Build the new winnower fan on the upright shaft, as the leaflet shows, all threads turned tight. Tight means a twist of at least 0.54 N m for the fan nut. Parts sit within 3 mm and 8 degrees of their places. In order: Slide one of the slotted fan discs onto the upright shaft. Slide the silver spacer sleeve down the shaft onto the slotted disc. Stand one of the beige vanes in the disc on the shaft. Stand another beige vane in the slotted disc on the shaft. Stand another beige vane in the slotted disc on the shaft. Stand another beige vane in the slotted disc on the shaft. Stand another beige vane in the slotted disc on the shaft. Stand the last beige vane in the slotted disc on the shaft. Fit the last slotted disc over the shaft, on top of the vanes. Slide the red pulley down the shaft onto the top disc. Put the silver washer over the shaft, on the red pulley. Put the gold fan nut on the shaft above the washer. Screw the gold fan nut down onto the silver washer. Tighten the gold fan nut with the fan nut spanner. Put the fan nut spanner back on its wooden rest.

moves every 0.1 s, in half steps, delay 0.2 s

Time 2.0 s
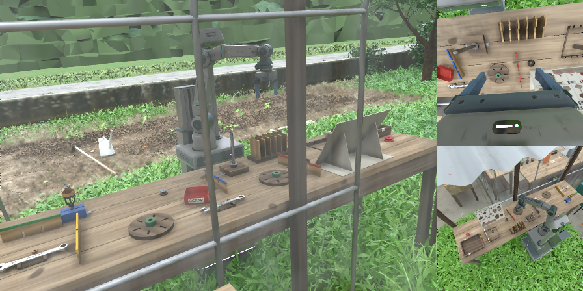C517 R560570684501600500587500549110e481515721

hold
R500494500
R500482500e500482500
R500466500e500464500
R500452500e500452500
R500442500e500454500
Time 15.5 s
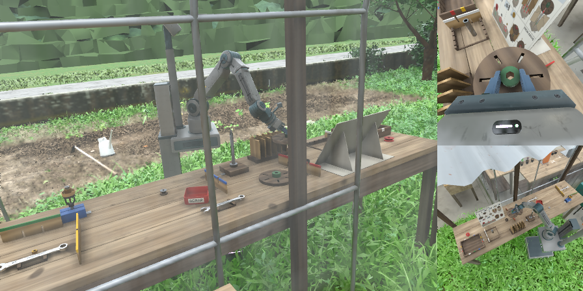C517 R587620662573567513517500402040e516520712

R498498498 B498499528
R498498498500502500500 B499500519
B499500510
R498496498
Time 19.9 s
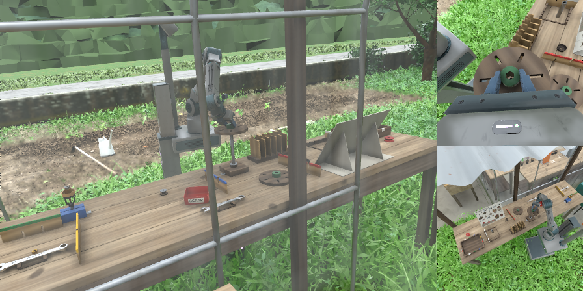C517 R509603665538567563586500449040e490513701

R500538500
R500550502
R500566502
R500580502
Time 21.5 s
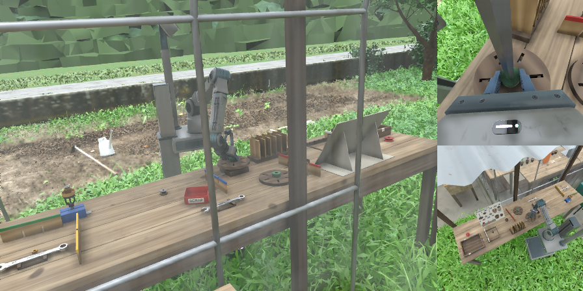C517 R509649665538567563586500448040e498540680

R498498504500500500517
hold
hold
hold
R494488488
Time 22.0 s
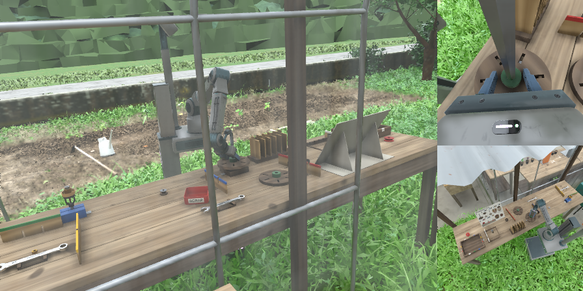C517 R509649666539567563586499448057e498540680

R484466472
R477434462
R479402466
R488376478
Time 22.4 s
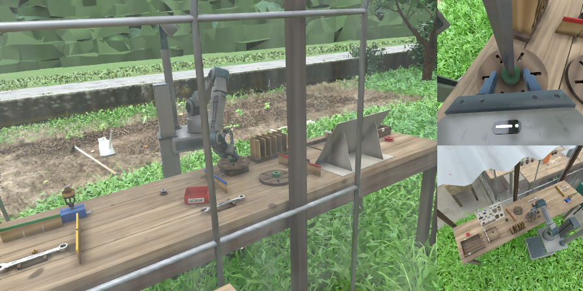C517 R507645662538568563586500448057e497539680

R496362490
R508358504
R522360516502504500500e487426572
R549382535502510500500e495432580
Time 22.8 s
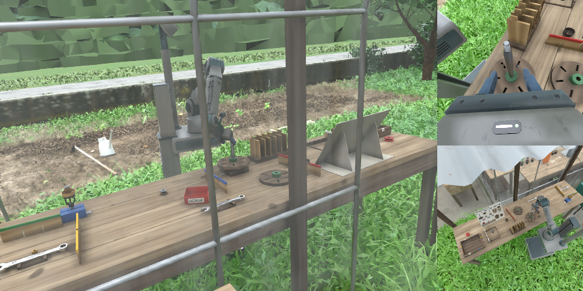C517 R505621658538568563586500448057e492527687

R581418557502518500500
R605462574502522498500
R615498582502524498500
R617522584502526498500
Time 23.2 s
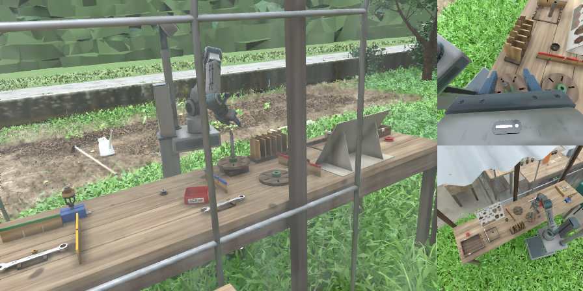C517 R516600667543567560581500441057e490513702

R619532584502526498500
R617534582502526498500
R617534580502524498500
R619534576500524498500
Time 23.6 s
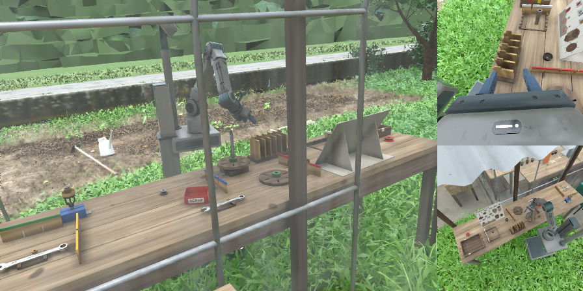C517 R540604684554566552570500428057e493507715

R621534574500522498500
R625534570500520498500
R627534564500516500500
R631534558500514500500
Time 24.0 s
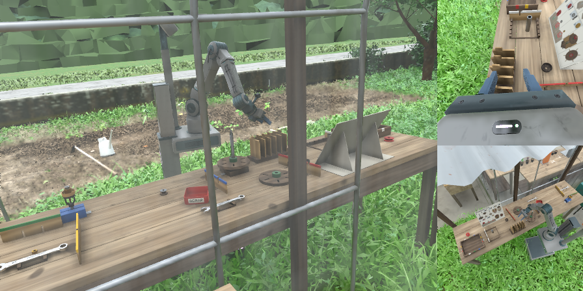C517 R563610699562565544558500418057e499506723

R633534552500510498500
R635534546498508498500
R637534540498506498500
R639536536
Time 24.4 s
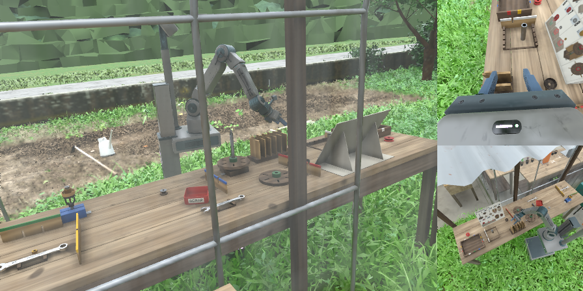C517 R589617711566564539550501414057e510511728

R639536534
R641534530e578576517
R641534530
R641534530
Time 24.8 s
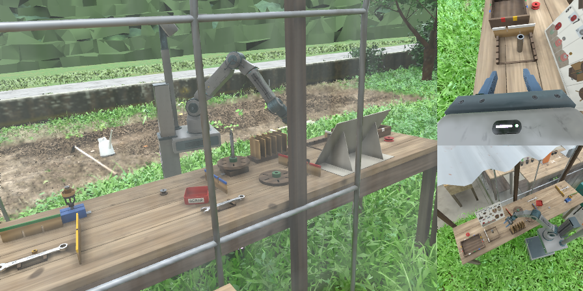C517 R616624719566564538549501413057e524522730

R639536530
R628532528
R608526522
R574516513
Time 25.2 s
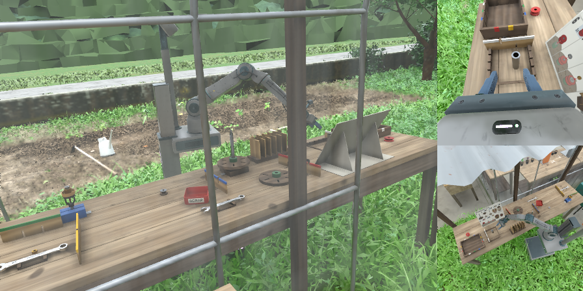C517 R640630725566564538549501413057e538540734

R536508505
hold
hold
hold
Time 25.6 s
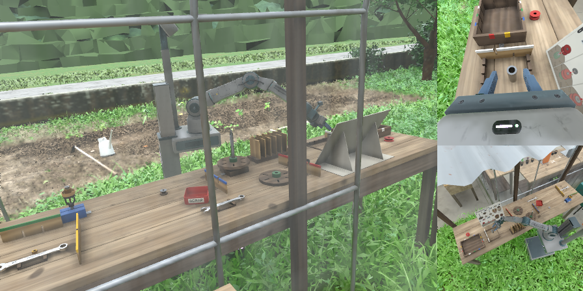C517 R656633729567564538549501413057e545554736

hold
hold
R500500498
hold
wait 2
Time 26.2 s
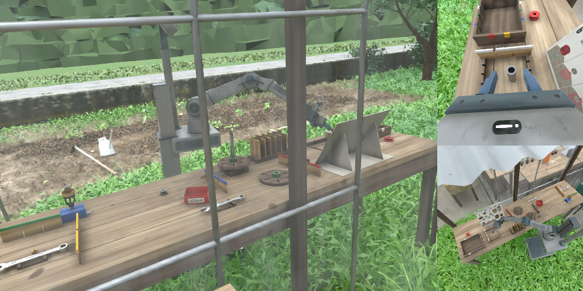C517 R656633728567564537549500413057e545554736

R510524504500500500497
R522546510
R532564517
R532560517
R524550514
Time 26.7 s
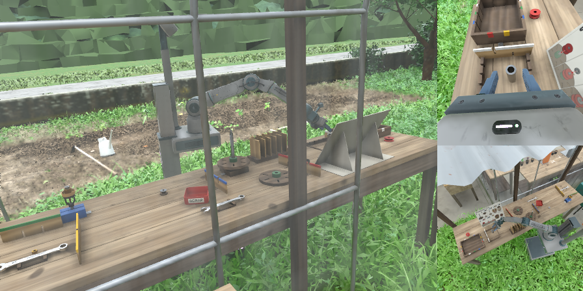C517 R658638729567564537549500413054e547558735

R518534508
R510516504
hold
hold
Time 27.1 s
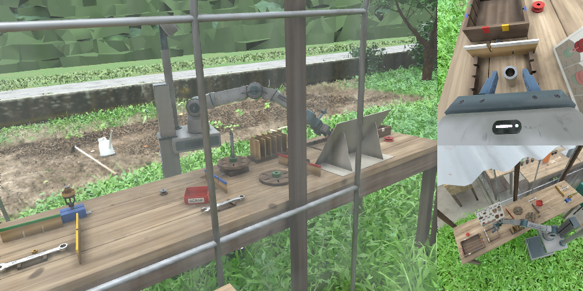C517 R663648732567564538549501413054e550570735

R500500500500500498460
R500500500500500498460
R498500500500500500460
R498498500500500500472
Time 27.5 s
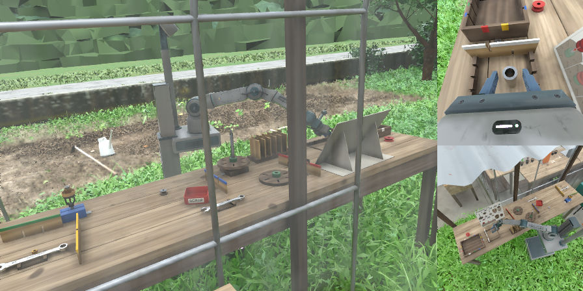C517 R663649732567564537549500413054e550571735

hold
hold
hold
hold
